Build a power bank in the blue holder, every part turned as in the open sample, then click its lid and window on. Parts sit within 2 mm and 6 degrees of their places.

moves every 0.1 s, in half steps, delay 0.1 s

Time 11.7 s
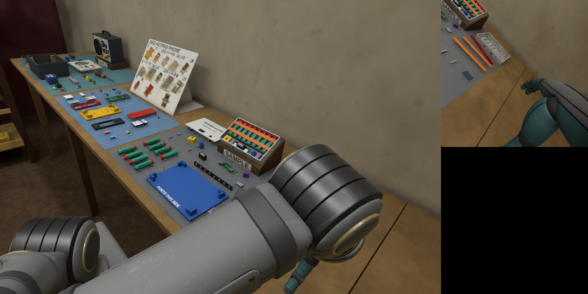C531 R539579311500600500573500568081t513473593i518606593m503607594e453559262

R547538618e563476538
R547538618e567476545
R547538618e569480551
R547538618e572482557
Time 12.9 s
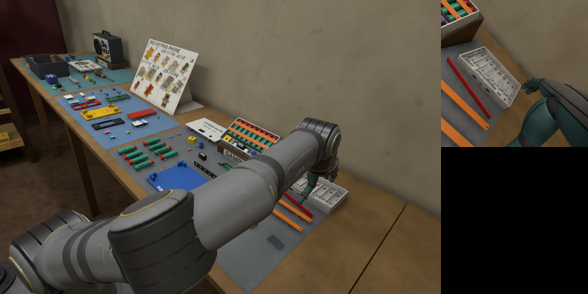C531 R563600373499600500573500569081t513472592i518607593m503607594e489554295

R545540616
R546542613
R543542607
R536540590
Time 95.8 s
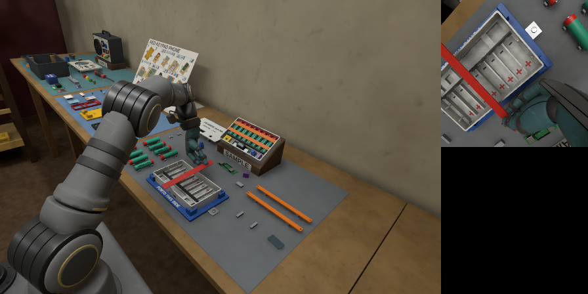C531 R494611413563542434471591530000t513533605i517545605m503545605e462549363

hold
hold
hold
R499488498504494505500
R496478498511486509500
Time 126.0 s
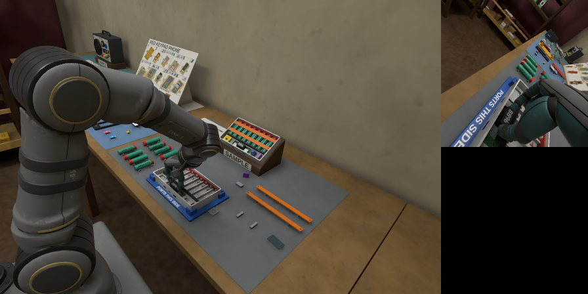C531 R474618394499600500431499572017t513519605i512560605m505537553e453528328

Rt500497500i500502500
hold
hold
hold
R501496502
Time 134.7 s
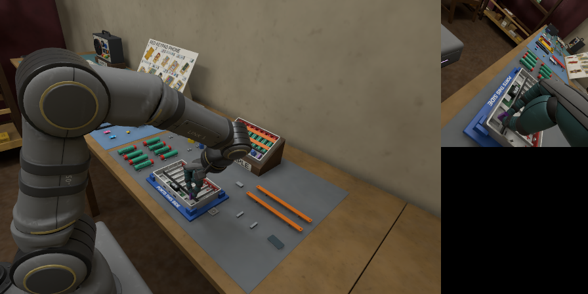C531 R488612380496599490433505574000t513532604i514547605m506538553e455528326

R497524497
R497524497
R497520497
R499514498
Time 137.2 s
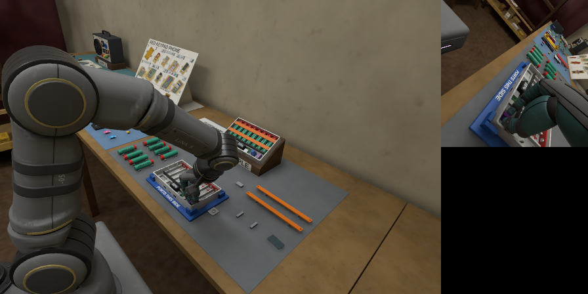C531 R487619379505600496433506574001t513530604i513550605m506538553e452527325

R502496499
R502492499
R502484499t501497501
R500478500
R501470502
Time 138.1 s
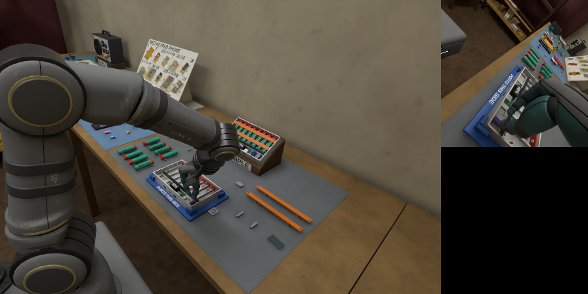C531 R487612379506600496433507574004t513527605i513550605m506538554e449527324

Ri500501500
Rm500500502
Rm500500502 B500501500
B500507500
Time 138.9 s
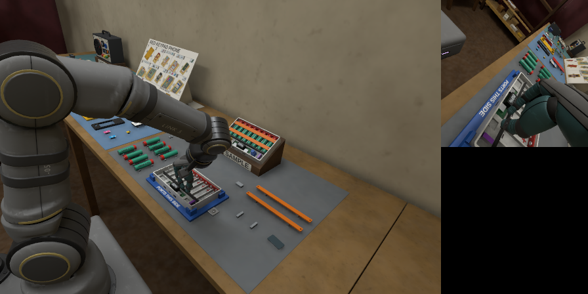C531 R481612386505600496433506574003t513528605i513551605m506536561e444527329

B501561500
B501564500
B500563500
B500559500
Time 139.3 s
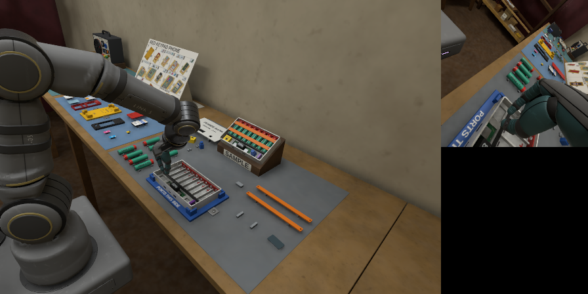C531 R461612408505600496433507574003t513528605i513551605m506536562e423527351

R502500499 B500551500
B500540500
B500527500
R505498496501500502500 B500513500
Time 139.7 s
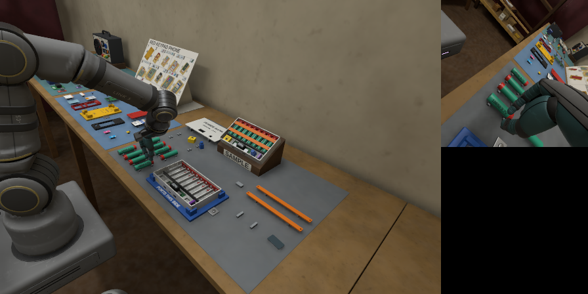C531 R450612420506600496433507574003t513528605i513551605m506536562e412527363

hold
R503500497
hold
hold
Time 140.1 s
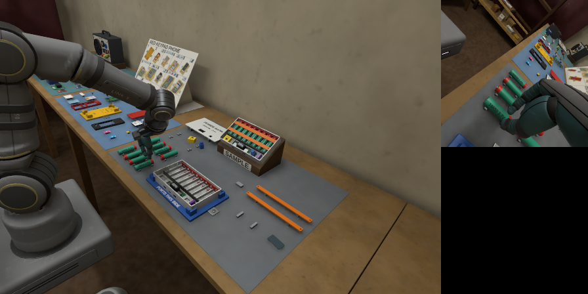C531 R449612421505600497433506574003t513528605i513551605m506536562e410527365

hold
hold
R515490511500502500500t500496500i499504500
R530480527501506502500t500494500i499505500
R554476549501510502500t500495500
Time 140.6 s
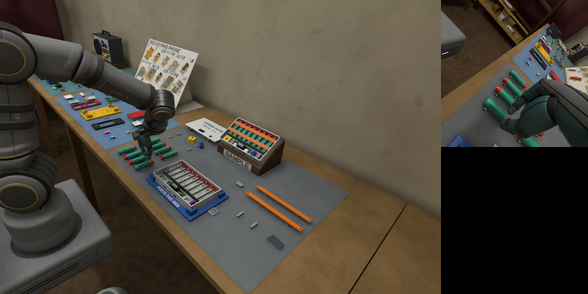C531 R450611422505600497434506575006t512526605i513553605m506536562e412527365

R574480566503514503500
R591484580503518503500
R599488586503520503500
R603494591504520502500
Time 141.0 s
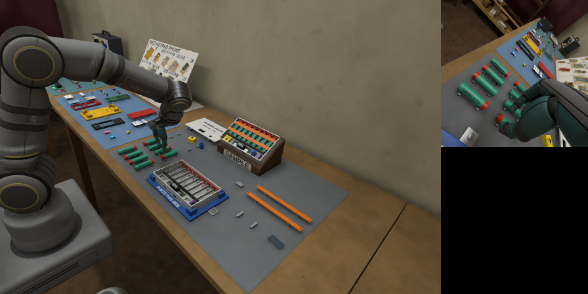C531 R463607433503600497440504580011t512523605i513556605m506536562e425531371

R603498591504520502500
R602504590504520502500
R598508585504520502500
R581516571504516502500
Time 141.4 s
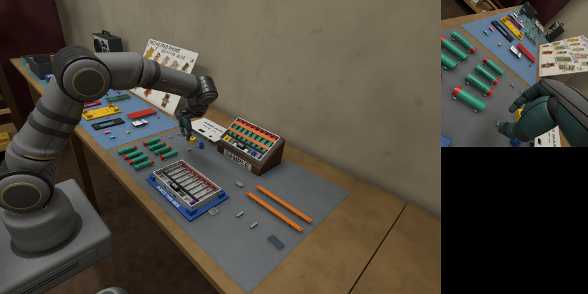C531 R478607447501600498449502586011t512523605i513556605m506536562e437539378

R561520553503512500500
R534516531
hold
hold
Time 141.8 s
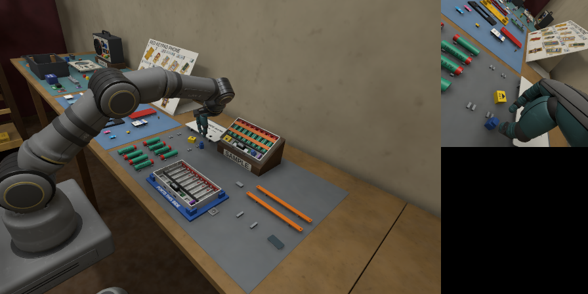C531 R490610458499600499456500590011t512523605i513556605m506536562e446551386

hold
hold
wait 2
R503498500
hold
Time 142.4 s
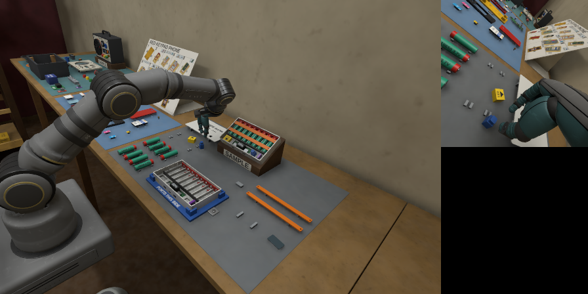C531 R490610458500600500456500590011t512523605i513556605m506536562e446551386

hold
R500498500
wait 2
R495510497500502500500
R490522495
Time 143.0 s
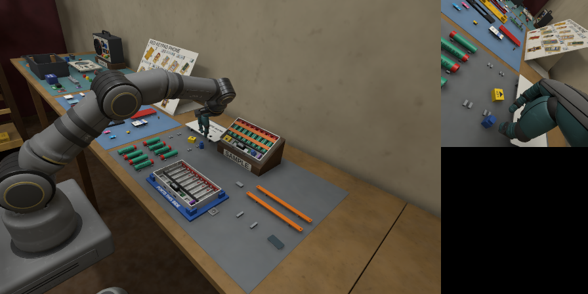C531 R490610459500600500456500590011t512523605i513556605m506536562e446551386

R489532493
R493532495500502500500
R497530497
R499526498
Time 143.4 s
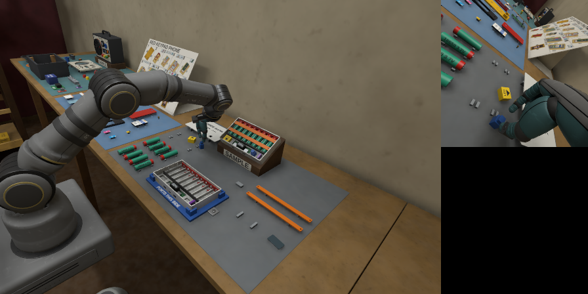C531 R489616458500600500457500590011t512523605i513556605m506536562e446550385

R500520500
R500514500
hold
hold
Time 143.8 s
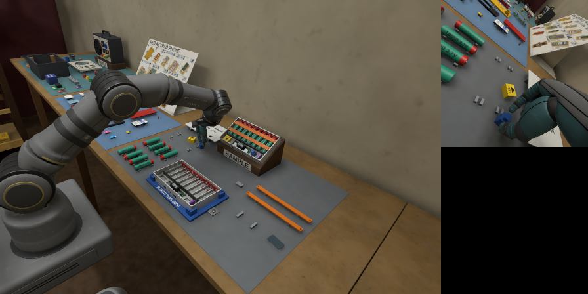C531 R489619458500600500457500591011t512523605i513556605m506536562e447551385

hold
Rt500504500i500497500
Rt500506500i500494500
Rt500506500
Rt500505500i501494500
Rt500505500i501494500
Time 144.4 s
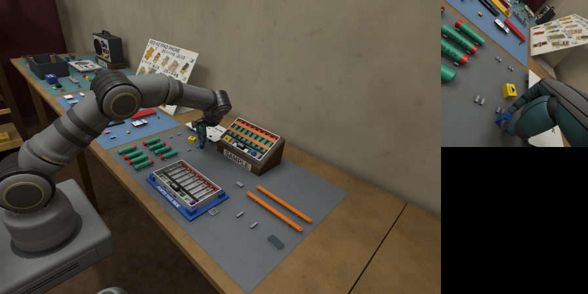C531 R489619458500600500457500590003t512528605i513551606m506536562e447551385

Rt500503500
Rt501504498i501495498
Rt501508497i501492497m500500498
Rt501510496i501491496m500500497
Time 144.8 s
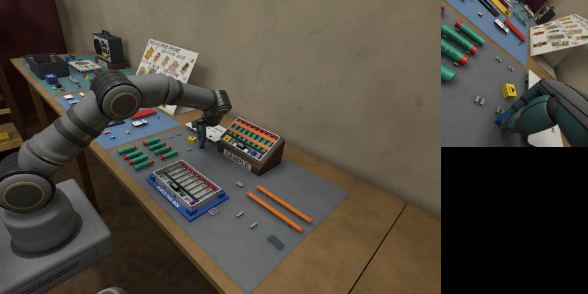C531 R489619458500600500457500590001t512529605i513549606m506536562e447551385

Rt501511497i501490497
Rm500500497
Rm500500497
Ri502490496
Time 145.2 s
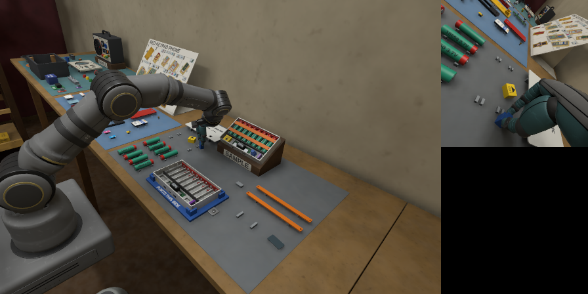C531 R489619458500600500457500590000t513530604i513548606m506536559e447551385

R500494500m500500497
R500488497
R500476484500498500500
R499468467498496501500m500501498
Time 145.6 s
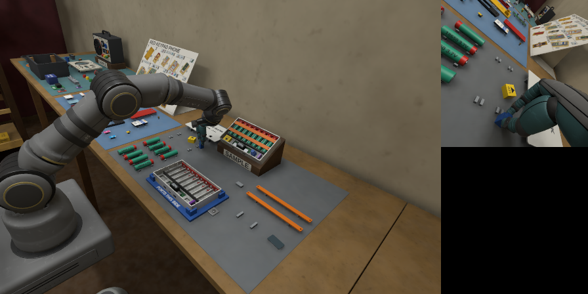C531 R489618458500600500457500590000t513530605i514548605m506536555e446551385

R496464436496492501500
R495468410494490502500
R494474387491488502500
R493478380490486503500
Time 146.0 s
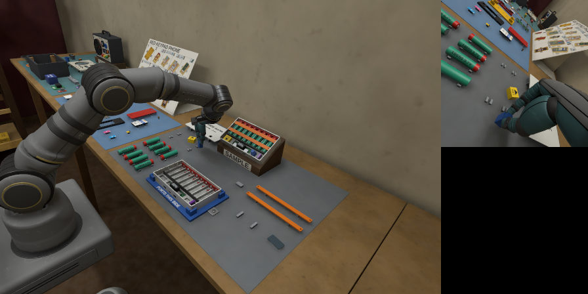C531 R488613448500600498454502589000t513530605i514548605m506537554e444546380

R492482376490484503500
R492484376490484503500
R492486376490484503500
R492488376490484503500
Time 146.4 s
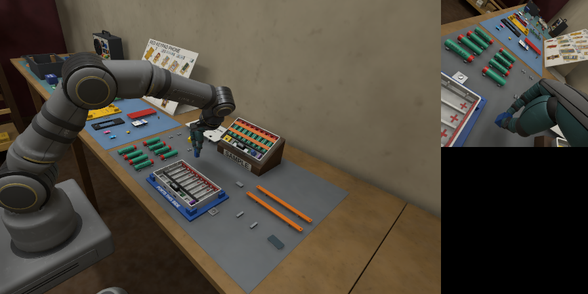C531 R487609424499600492445506584000t513530605i514548605m506537553e438538370

R494490375490484503500
R494494375488484502500
R493496380488486502500
R493502386488486502500
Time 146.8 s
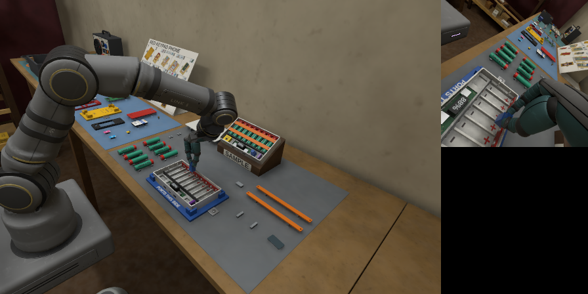C531 R485608405499599487439510578000t513530605i514548605m506537553e435535366

R495508405491488502500
R496512427493490501500
R498512457
hold
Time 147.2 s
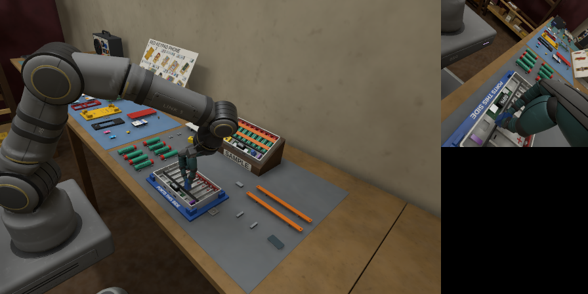C531 R484609386499598481432513573000t513530605i514548605m506537553e433534362

hold
hold
hold
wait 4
R501510502502502499500
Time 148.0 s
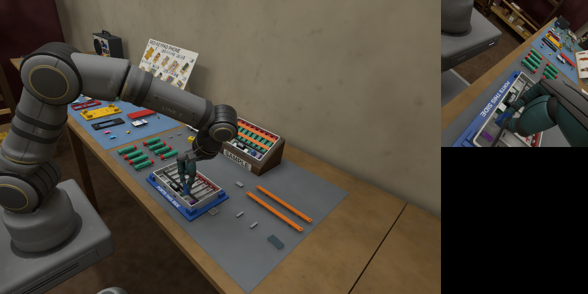C531 R484609385499598481432514572000t513530605i514548605m506537553e433534362

R500520500502504499500t502510497i501491497m500501499
R499526498502506499500
R497524497502504499500
R497520497
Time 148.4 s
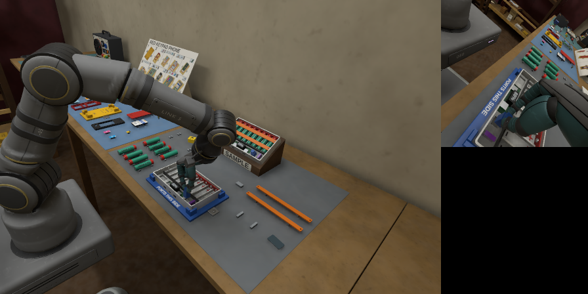C531 R484613384500598481434514574001t513530605i513548606m506538553e433534362

R499514498
R500508500
R501504504
hold
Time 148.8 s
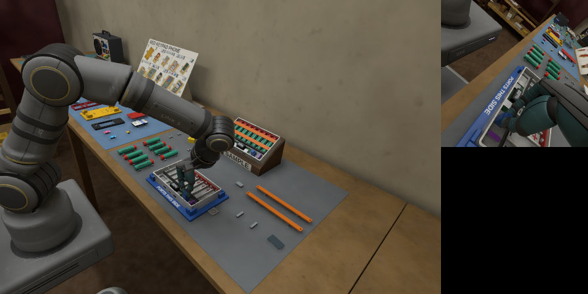C531 R484615384500598482434514574001t513530605i513548606m506538553e433534362

R501500504
R502500499510498499500
R500500494523498499500
R501502489531498500500
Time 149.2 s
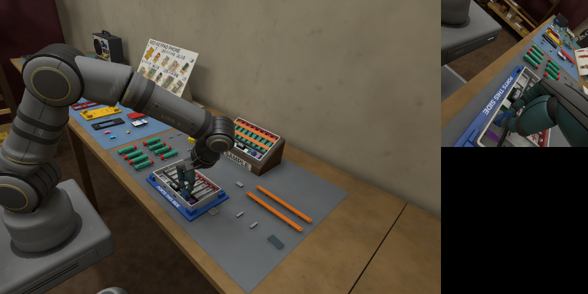C531 R484615385500599487434510574001t513530605i513548606m506538553e434534361

R500502487531500500500
R501502492520500499500
R499502496510500499500
hold
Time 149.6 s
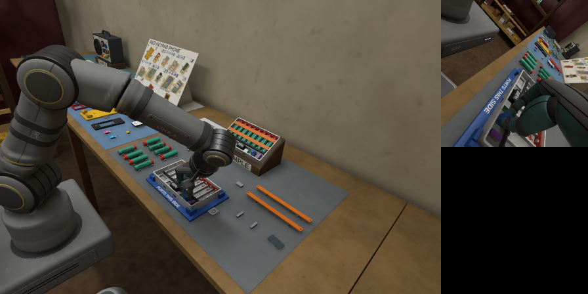C531 R484616383501600501434500575001t513530605i513548606m506538553e434534359

hold
hold
Rt501508498i501493498
Rt500503499i500498499
Rt500499500i500501500
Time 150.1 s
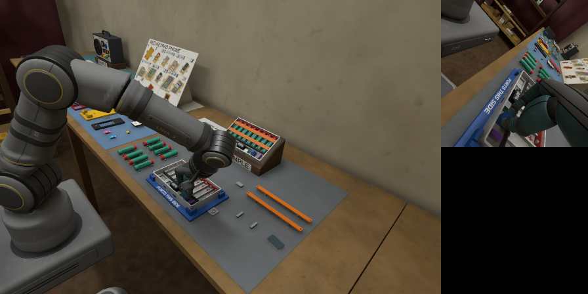C531 R483616383501600501433499575001t513530605i513549606m506538553e434534358

Rt500498500i500501500
Rt500498500i500501500
Rt501498500i500502500
Rt500496500i499504500
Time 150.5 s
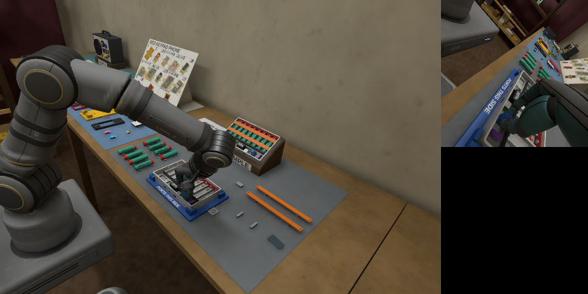C531 R483616383501600501433499575004t513528605i513550606m506538553e434534358

Rm500500501
Rt500498500i500502500m500499505
Rm500499504
Rm500499506
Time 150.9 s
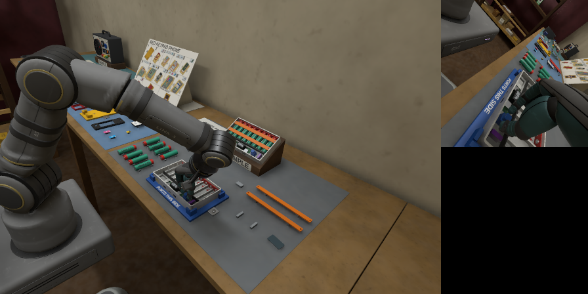C531 R483616383501600501433499575009t513524605i513554606m506538554e434534358

R503496500m499501503
R503492500m499501503
R500484500m500500502
R500476500m500500502
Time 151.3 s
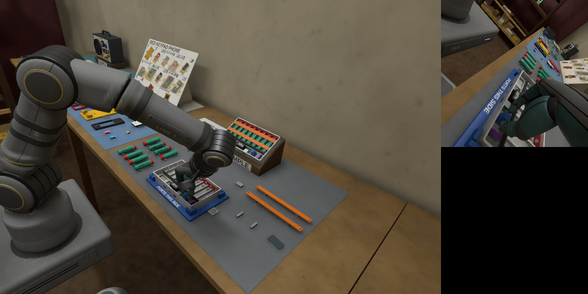C531 R484615383501600501433499575009t513524605i513554606m505538559e433534358

R500456500
R501436502m500500501
R500420500
R500422500
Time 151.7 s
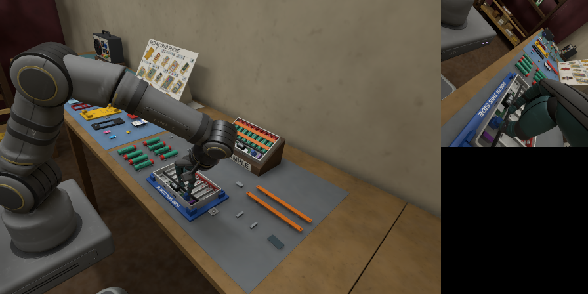C531 R484609383501600501433499575009t513524605i513554606m505538561e431533359

R500444500m500499501
hold
hold
hold
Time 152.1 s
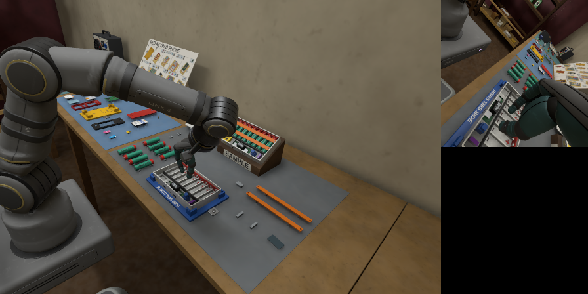C531 R483598383501600501433500575008t513524605i513554606m505537562e428531359

hold
R501504502
R501518502e501518502
R500536500e501536502
R502552499e501550502
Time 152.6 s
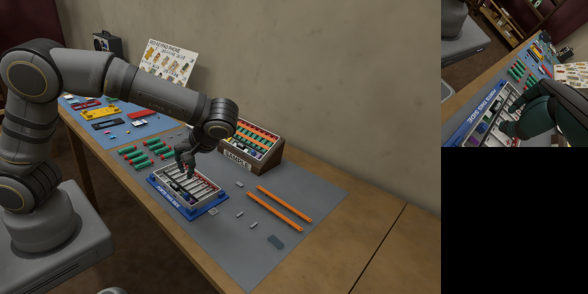C531 R484600383501600501433499575008t513524605i513554606m505537562e428532359

R500556500e501552502
R501552502e501552502
R501540502e497548500
hold
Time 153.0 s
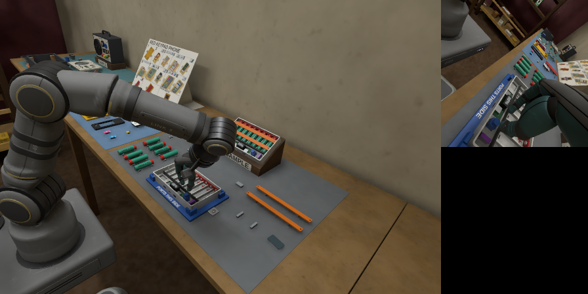C531 R484609383500600501433499575008t513524605i513554606m505537562e428541359

hold
R500500500
hold
hold
hold
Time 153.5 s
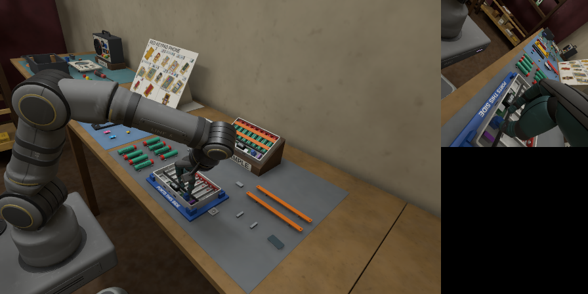C531 R484611383501600501433499575008t513524605i513554606m505537562e428545359

R499494514493512495500t500498500i500502500
R497488531487526490500t500493500i500508500
R495484554478542487500t500491500i500509500
R494486568473556484500
R496490579469568485500
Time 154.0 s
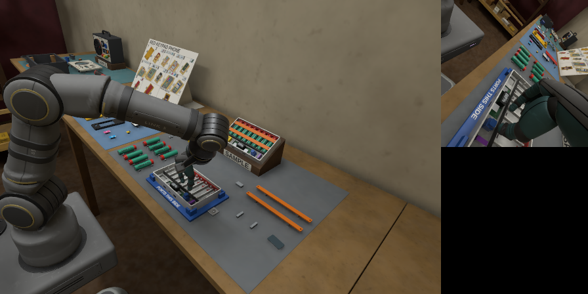C531 R483610388505600494444508582017t513519605i513560606m505537562e423543360

R497494586468574487500
R498496591469578492500
R498498593473578496500
R498498593476580499500
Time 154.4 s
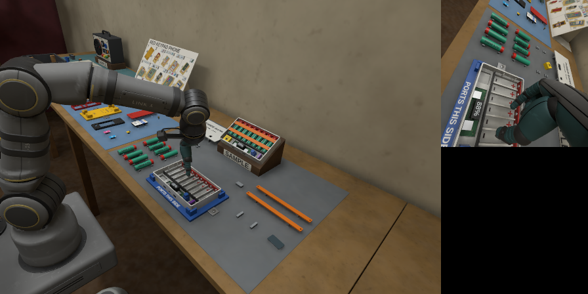C531 R482608401505596472484528595022t513515605i513563606m505537562e416541363

R499500592481582503500
R499500592487584503500
R499500592493586504500
R499502592497586500500
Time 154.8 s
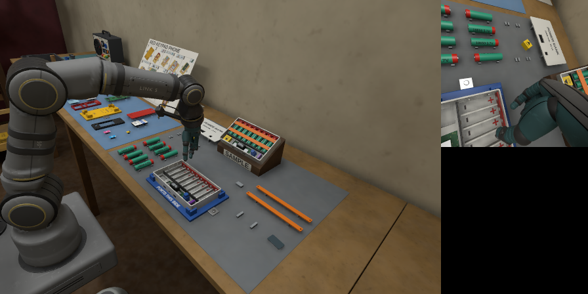C531 R481608417488591461529541587022t513515605i513563606m505537562e419542368

R499502589503586497500
R498504588508584494500
R497502586509584489500
R494504586510582484500
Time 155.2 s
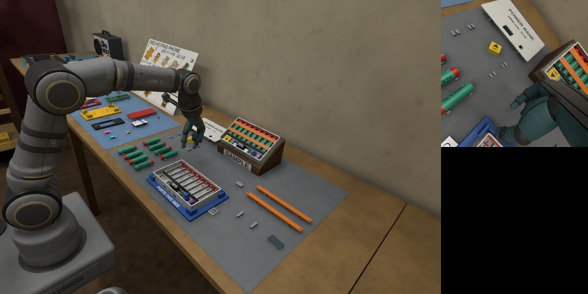C531 R481608434471592473569540561022t513515605i513563606m505537562e423544374

R493504585510582478500
R493506585509580474500
R492508583507578468500
R492508580504574465500
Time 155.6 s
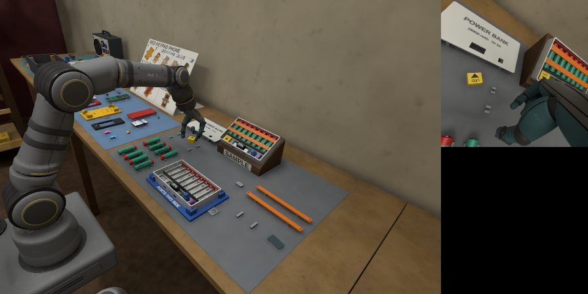C531 R479609452474597494595526516022t513515605i513563606m505537562e422548385

R491510576500570463500
R492514565497560466500
R494518549497546471500
R498514528497528481500
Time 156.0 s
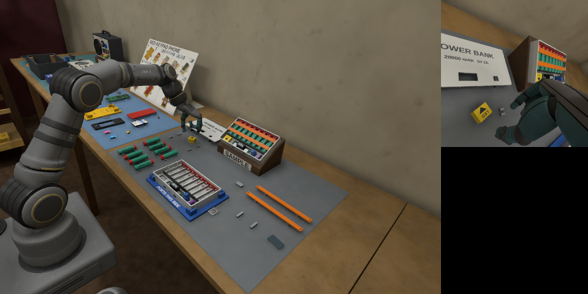C531 R478611464492600501598508480022t513515605i513563606m505537562e421554396

hold
R500500503
hold
hold
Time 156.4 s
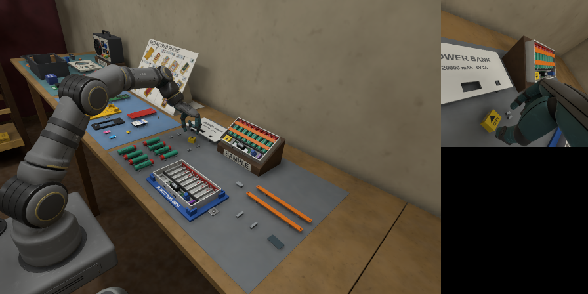C531 R478613467500600500595499468022t513515605i513563606m505537562e421558402

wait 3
R502498496
hold
hold
R502500499
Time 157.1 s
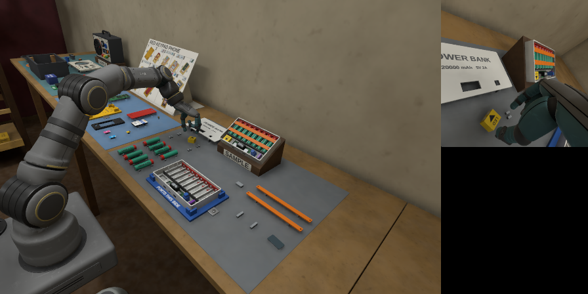C531 R478613467500600500595500468022t513515605i513563606m505537562e421558402

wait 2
R503512503
R504522507
R503532510
R505532509
